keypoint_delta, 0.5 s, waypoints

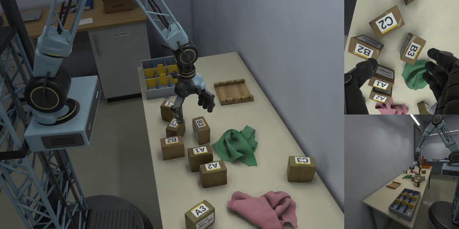R 6 850 1102, 5 100 4, 82 -6 57, 104, tips 0 -65 176, 30 62 178, 0 63 178, -30 63 178. Camera 1019, -5 61 79, 100 9 0

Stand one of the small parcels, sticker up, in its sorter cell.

R555526314475496534512505450t500500500i500501500m500500500r500500500
